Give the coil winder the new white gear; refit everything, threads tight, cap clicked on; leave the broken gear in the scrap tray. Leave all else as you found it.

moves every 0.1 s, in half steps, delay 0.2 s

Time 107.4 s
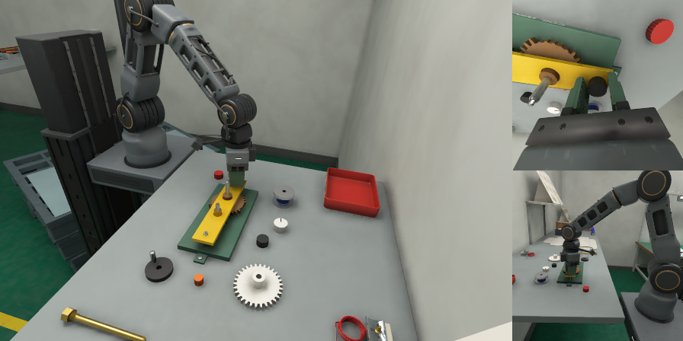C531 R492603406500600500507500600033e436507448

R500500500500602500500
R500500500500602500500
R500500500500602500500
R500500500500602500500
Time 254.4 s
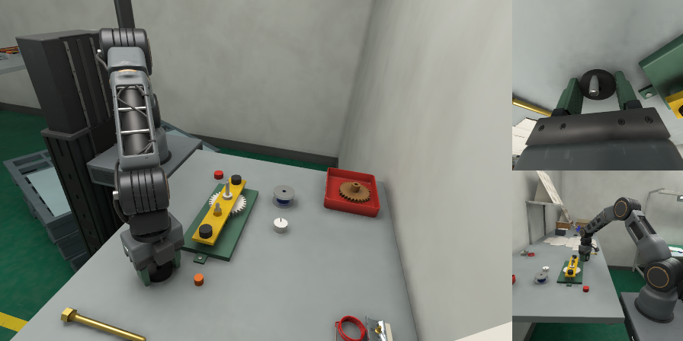C531 R458613341500600500573500568053e432525412

R533430543500480500500
R545438557502474501500
R554452566502468501500
R556468570500466500500
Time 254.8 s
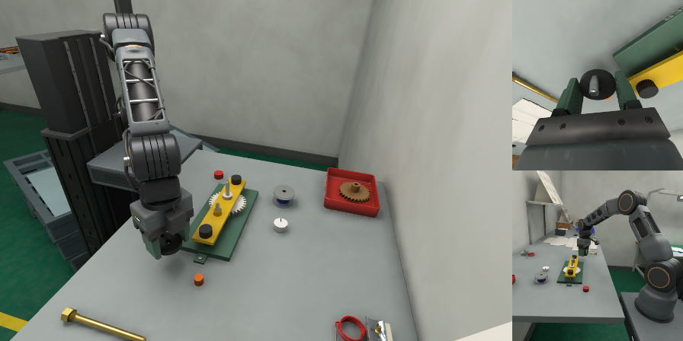C531 R465599350500600500563500578053e433518421

R557476573501466498500
R557480573503468499500
R555488567502470501500
R541504549500478500500
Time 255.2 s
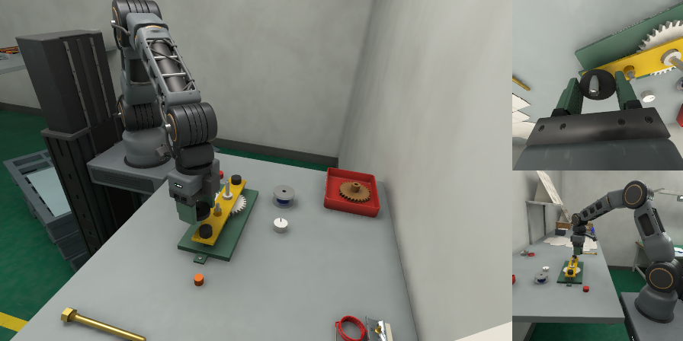C531 R478593366500600500541500591053e435513431

R522518527501486498500
R507516511
R502506504
hold
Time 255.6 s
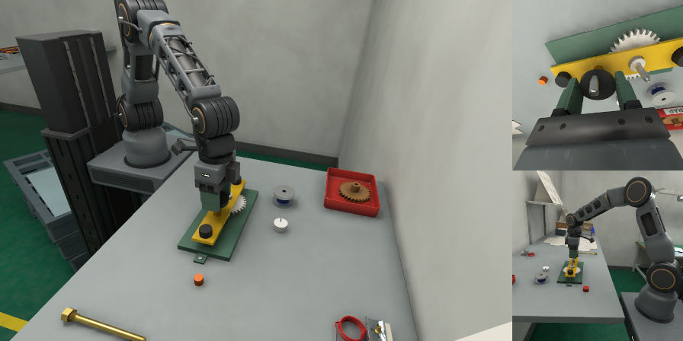C531 R484595373500600500530500596053e436512434

hold
R499508497
R498514499
R498518499
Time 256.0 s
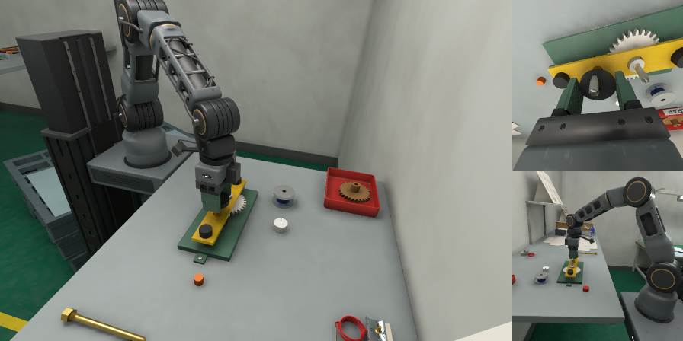C531 R484596373500600500530500595053e437512434

R500518500
R500520500
R500518500
R500510500
